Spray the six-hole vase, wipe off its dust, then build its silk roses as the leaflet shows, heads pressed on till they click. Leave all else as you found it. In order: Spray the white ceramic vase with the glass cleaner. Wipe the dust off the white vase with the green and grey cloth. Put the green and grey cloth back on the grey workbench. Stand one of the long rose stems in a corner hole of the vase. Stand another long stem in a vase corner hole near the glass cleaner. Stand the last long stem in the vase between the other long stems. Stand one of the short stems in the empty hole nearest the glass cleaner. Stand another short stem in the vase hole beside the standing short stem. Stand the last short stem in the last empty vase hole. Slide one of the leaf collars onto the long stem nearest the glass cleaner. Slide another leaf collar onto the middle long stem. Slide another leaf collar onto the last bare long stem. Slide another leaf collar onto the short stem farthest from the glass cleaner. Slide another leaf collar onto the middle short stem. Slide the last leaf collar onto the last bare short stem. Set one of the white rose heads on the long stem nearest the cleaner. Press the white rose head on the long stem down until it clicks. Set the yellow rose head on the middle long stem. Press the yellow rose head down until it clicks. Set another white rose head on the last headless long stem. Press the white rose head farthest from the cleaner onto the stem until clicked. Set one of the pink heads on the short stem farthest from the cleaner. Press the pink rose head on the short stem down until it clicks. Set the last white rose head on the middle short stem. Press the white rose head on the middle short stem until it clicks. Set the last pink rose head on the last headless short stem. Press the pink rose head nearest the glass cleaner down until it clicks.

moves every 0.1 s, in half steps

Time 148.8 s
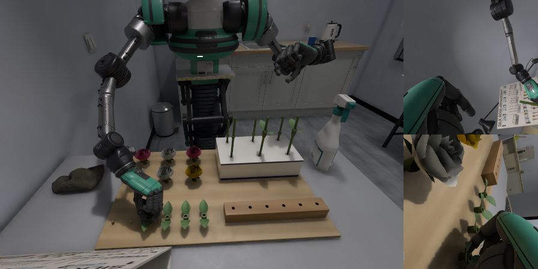C533 R467618329497585448600500495003t515534624i515560626m507543574r490540566l478539559e424544427 L566543394454545424582554482010t515471624i515435625m506457574r490460566l478461559e614558502

Rt501508497i502488496m500500497r500500497l501500497
R500498500i502489496
R500486500t501508498i502490497m500500497r500500497
R498470501t500505499i501494499m500500497r500500497l500500498
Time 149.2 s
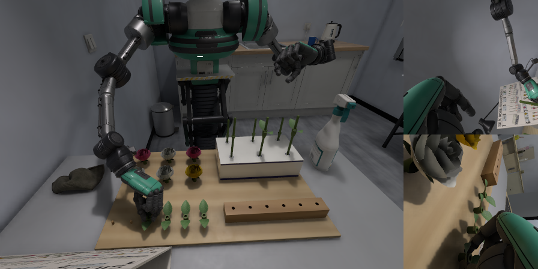C533 R467617329497585448600500495002t515534624i516558625m507544571r490540563l479539557e423543427 L566543394454545424582554482010t515471624i515435625m506457574r490460566l478461559e614558502

R499446514i500496499m500500497l500500498
R500426531t500504499m500500497r500501498l500501498
R508414548i501495498
R519412557t501506498i501493498m500500498r500501499e432448527
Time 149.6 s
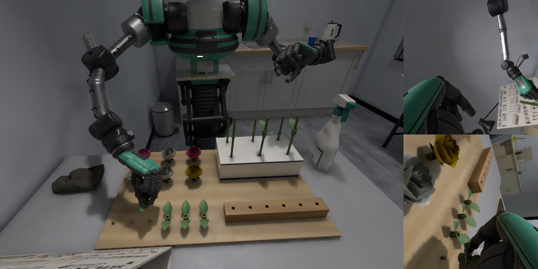C533 R466605333497585448600500494002t515533624i516558626m507544568r490540561l479540555e411537431 L566543394454545424582554482010t515471624i515435625m506457574r490460566l478461559e614558502

R539418556502498499500t501507498r500501498l500501499e451452519
R556424552503498497500t501509498i501492498m500501498l500501498e469462510
R568428548505500496500i501491497m500501497r500501497
R571432548t502510497i502490496l500501498
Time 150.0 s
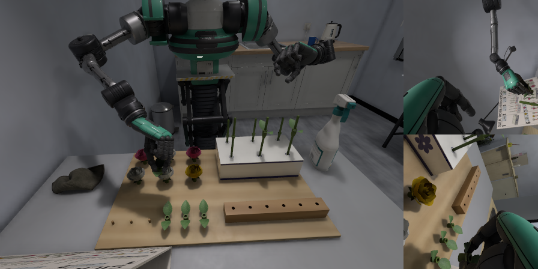C533 R475588345498586448600500495002t515534624i516558626m507544566r490541559l478541553e403528434 L566543394454545424582554482010t515471624i515435625m506457574r490460566l478461559e614558502

R572430547503500497500t501509498i501491497m500500498
R573432548503498497500t501506498i501495498r499501499
R572432547503498497500t501504499i501496499m500499501r499500501l501499501
R572434547503500497500m500499502r500500502l501499502
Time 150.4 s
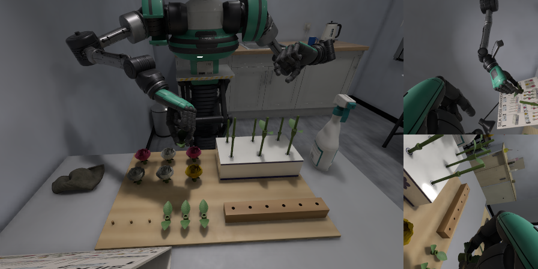C533 R492572356499587450600498495003t515534624i516558625m507545564r490542557l478542552e403524431 L566543394454545424582554482010t515471624i515435625m506457574r490460566l478461559e614558502

R577438546503500497500m500499503
R582444546r500500502l500499502
R589460546502500499500e542492463
R594476542502500499500
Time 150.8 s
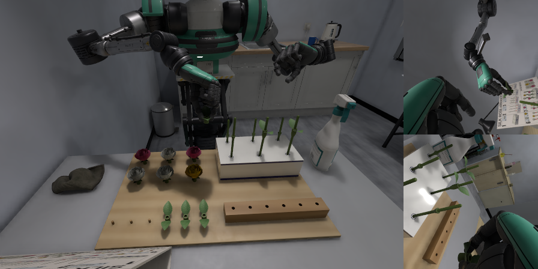C533 R507561365500587451600497495002t515534624i516558626m507544567r490542560l478541554e410523425 L566543394454545424582554482010t515471624i515435625m506457574r490460566l478461559e614558502

R593492535
R585504528
R556506518
R527504511
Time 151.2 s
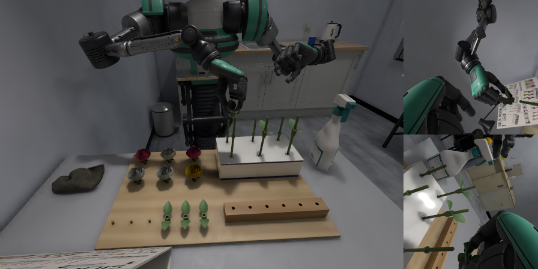C533 R526560372500587452600497495002t515534624i516558626m507544567r490542560l478540554e422525418 L566543394454545424582554482010t515471624i515435625m506457574r490460566l478461559e614558502

R508500504
hold
hold
hold
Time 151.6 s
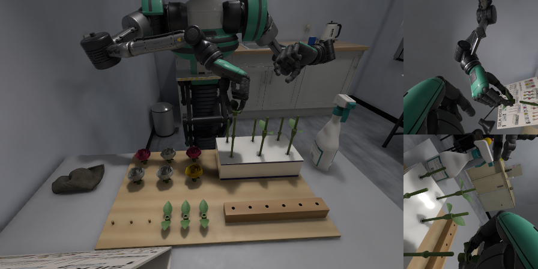C533 R528560373500587451600497495002t515534624i516558626m507544567r490542560l478540554e423525418 L566543394454545424582554482010t515471624i515435625m506457574r490460566l478461559e614558502

R502502506
R506506511
hold
hold
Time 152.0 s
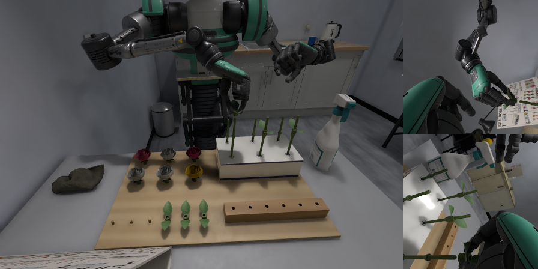C533 R528561374500587451600497495002t515534624i516558626m507544567r490542560l478540554e423526418 L566543394454545424582554482010t515471624i515435625m506457574r490460566l478461559e614558502

hold
R498500501
R498504501
R498506501
R500508500
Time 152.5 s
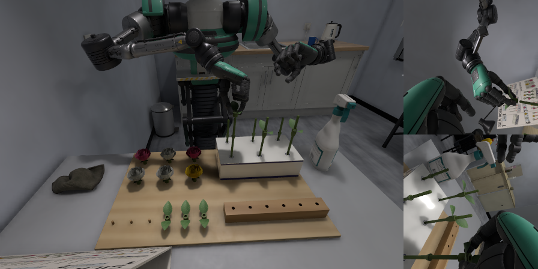C533 R528561375500587451600497495002t515534624i516558626m507544567r490542560l478540554e423526418 L566543394454545424582554482010t515471624i515435625m506457574r490460566l478461559e614558502

R500510500
R500512500
R500512500
R500510500
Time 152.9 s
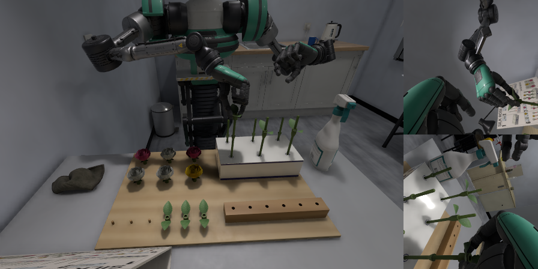C533 R528564374500587451600497495002t515534624i516558626m507544567r490542560l478540554e423527419 L566543394454545424582554482010t515471624i515435625m506457574r490460566l478461559e614558502

R498506501
hold
hold
hold
R500518500
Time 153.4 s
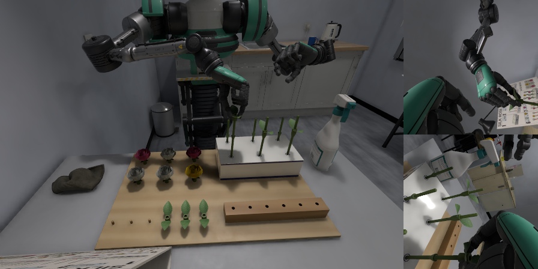C533 R528565375500587451600497495002t515534624i516558626m507544567r490542560l478540554e423528419 L566543394454545424582554482010t515471624i515435625m506457574r490460566l478461559e614558502

R499538498t501504499i500496499m500500501
R499548498t500501500i500499500
R499546498t500499500i500501500m500500499
R500534500t500498500i500501500m500500499
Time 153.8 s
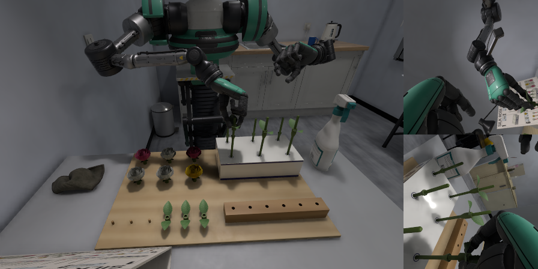C533 R528574374500587451600497495003t515533625i516559626m507544567r490542560l478540554e423532420 L566543394454545424582554482010t515471624i515435625m506457574r490460566l478461559e614558502

R498522501t500498500i500502500
Rt500497500i500503500
Rt500495500i499506500m500500501r500500501l500500501
R500500500t500495500i499507500m500500504r500500502l500500502
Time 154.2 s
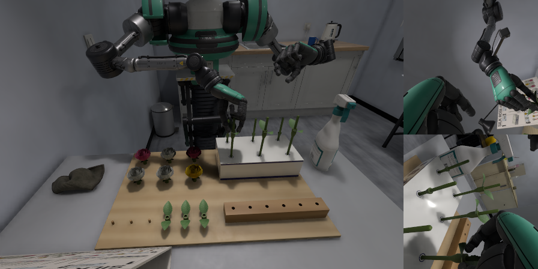C533 R528576374500587451600497495007t515530625i516561626m507544567r490542560l478540554e423533421 L566543394454545424582554482010t515471624i515435625m506457574r490460566l478461559e614558502

Rm500500505
Rm499500505r500500502l500500502
Rm499499503r500500502
Rm500500502r500500503l500500502
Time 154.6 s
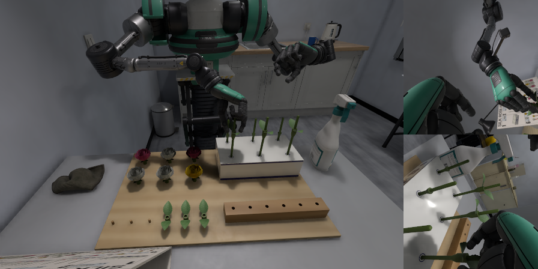C533 R528576374500587451600497495014t515526625i515568626m506543572r490542562l478540557e423533421 L566543394454545424582554482010t515471624i515435625m506457574r490460566l478461559e614558502

Rm500500502r500499503
Rr500499503l501500501
Rr500499504
Rr500499504l501499501
Rr500499503
hold
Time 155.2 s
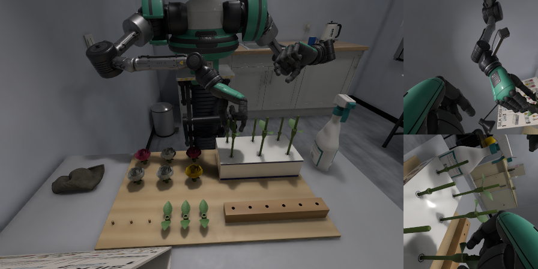C533 R528576374501587451600496495014t515526625i515568626m506543574r490540567l479539559e423533421 L566543394454545424582554482010t515471624i515435625m506457574r490460566l478461559e614558502

R500496500
R500478500r500500501
R500452500e497472490
R499428498r500500499
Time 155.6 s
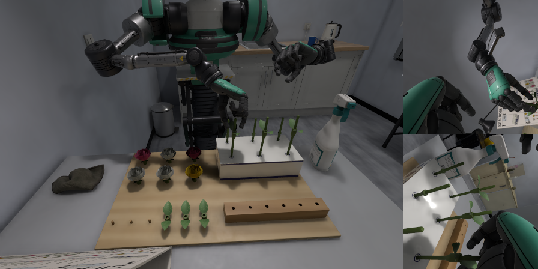C533 R528571374500587451600497495014t515526625i515568626m506543574r490540568l479539559e423530420 L566543394454545424582554482010t515471624i515435625m506457574r490460566l478461559e614558502

R481426495r500500498
R443448484
R416478473r500501499
R406506461
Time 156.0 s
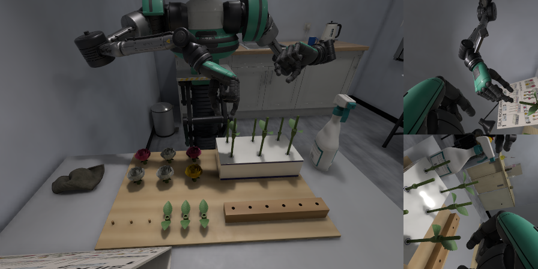C533 R518560371500587451600497495014t515526625i515568626m506543574r490540567l479539559e415524422 L566543394454545424582554482010t515471624i515435625m506457574r490460566l478461559e614558502

R412530456
R426552447498500501500
R440566443497500503500
R447574442
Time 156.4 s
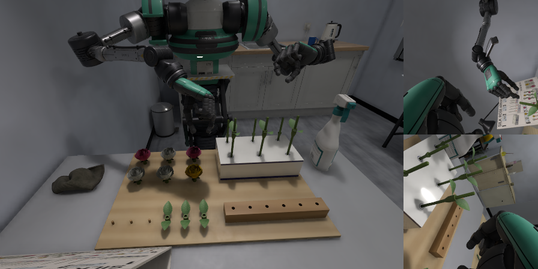C533 R502570360500587451600497495014t515526625i515568626m506543574r490540567l479539559e407525428 L566543394454545424582554482010t515471624i515435625m506457574r490460566l478461559e614558502

R450576443498502504500
R450576443e509514498
R450576443497500503500
R450576443
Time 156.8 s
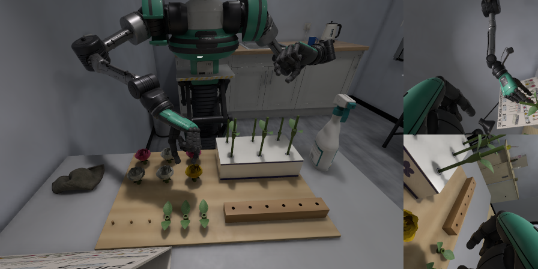C533 R491587348498586450600499495014t515526625i515568626m506543574r490540567l479539559e409529428 L566543394454545424582554482010t515471624i515435625m506457574r490460566l478461559e614558502

R450576445497500503500
R451574444
R455568449497500503500
R464552460497500503500
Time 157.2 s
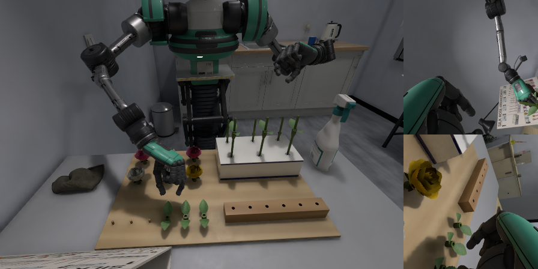C533 R482601337498586449600500495014t515526625i515568626m506543574r490540567l479539559e415536427 L566543394454545424582554482010t515471624i515435625m506457574r490460566l478461559e614558502

R477534475
R488514489
hold
hold
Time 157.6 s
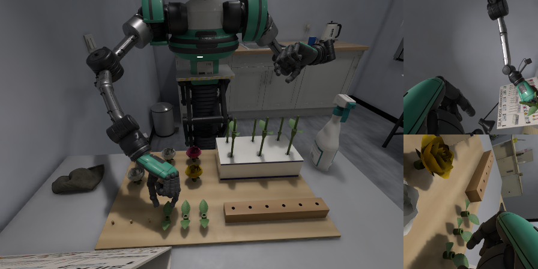C533 R478607333497585448600500495014t515526625i515568626m506543574r490540567l479539559e418539426 L566543394454545424582554482010t515471624i515435625m506457574r490460566l478461559e614558502

hold
hold
hold
R502498499
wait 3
R502518490
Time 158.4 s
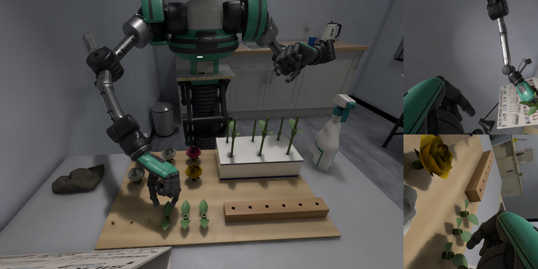C533 R478607332497585448600501495014t515526625i515568626m506543574r490540567l479539559e419539426 L566543394454545424582554482010t515471624i515435625m506457574r490460566l478461559e614558502

R504536483
R506544485
R502542490t500504500i500495500
R500532497t500506500i500493500
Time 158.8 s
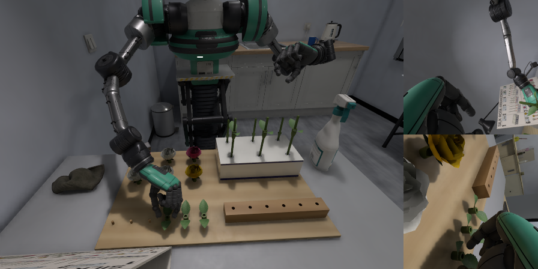C533 R479616329497586448600500495014t515527625i515567626m506543574r490540567l479539559e426543425 L566543394454545424582554482010t515471624i515435625m506457574r490460566l478461559e614558502

R500518500i500493500
Rt500505500i501492500
R498502501t500505500i501493500
Rt500505500i501492500
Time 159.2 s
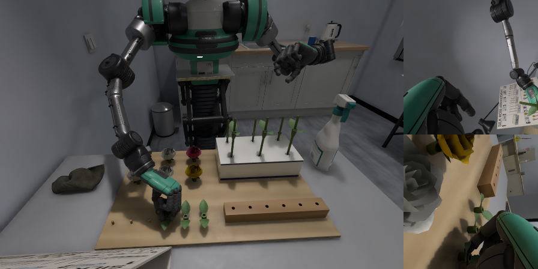C533 R479618329497585448600500495003t515533625i516559627m506543574r490540567l479539559e428544425 L566543394454545424582554482010t515471624i515435625m506457574r490460566l478461559e614558502

Rt500502499i501495498
Rt500506498i501490497m500500499r500500498l500500499
Rt501510496i502487495m500500497r500500497l500500497
Rl501500497
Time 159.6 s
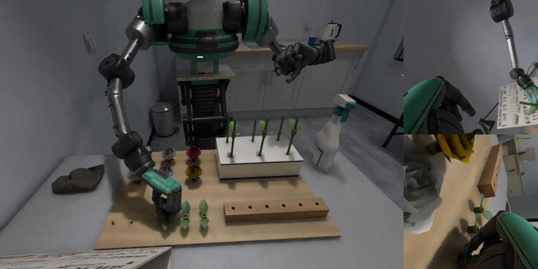C533 R479618329497585448600500495002t515534624i516558626m506543573r490540565l479539558e428544425 L566543394454545424582554482010t515471624i515435625m506457574r490460566l478461559e614558502

Rm500500497r500500497
R498498501m500500497r500500497l501501498
R498488501m500500497l501501498
R498472501m500500497r500500497l500500498
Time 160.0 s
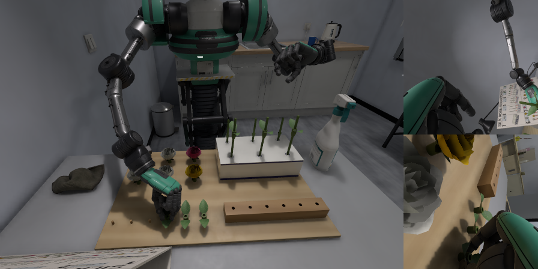C533 R479618329497585448600500495001t515534624i516558626m506543570r490540562l479540555e427544425 L566543394454545424582554482010t515471624i515435625m506457574r490460566l478461559e614558502

R500448513m500500497r500500497l500500498e457468504
R500430528499500498500e436458511
R502422547m500500497r500501497l500501498
R508424560
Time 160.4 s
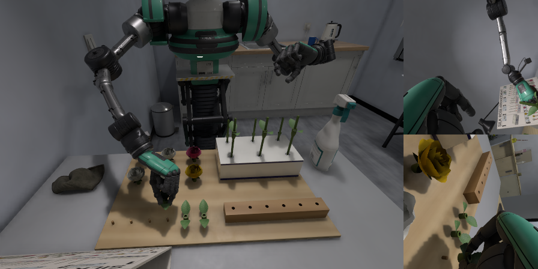C533 R479604335497585447600500495001t515534624i516557626m506544566r490540559l479540553e415536427 L566543394454545424582554482010t515471624i515435625m506457574r490460566l478461559e614558502

R520432572502500499500
R531442578m500501498r499501499l500501499
R537452583503498497500
R541458585
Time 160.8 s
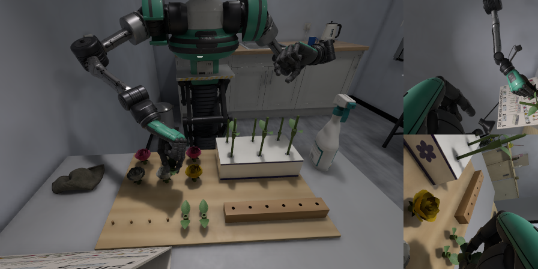C533 R484591351498585448600499495002t515534624i516557626m506544564r490542557l478541551e404529433 L566543394454545424582554482010t515471624i515435625m506457574r490460566l478461559e614558502

R543462587504500499500m500501499r500501499
R544460585504500499500
R543460584503500497500
R541460585503500497500
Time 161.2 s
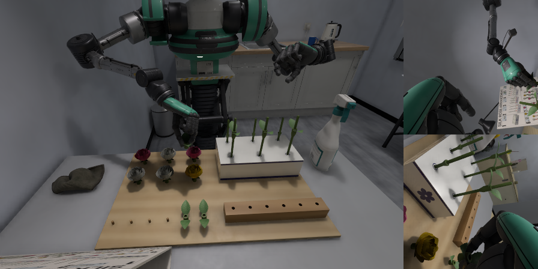C533 R493583370499586449600499495002t515534624i516557626m506545563r490542556l478542551e399528437 L566543394454545424582554482010t515471624i515435625m506457574r490460566l478461559e614558502

R541462585
R544462583503500497500e498496501
R552464579
R561468571
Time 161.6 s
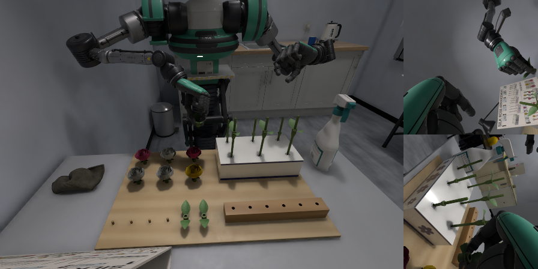C533 R502574387500587450600497495002t515534624i516557626m506545563r490542556l478542551e399528438 L566543394454545424582554482010t515471624i515435625m506457574r490460566l478461559e614558502

R576480551503498500500
R588490531
R590498512
R582504500
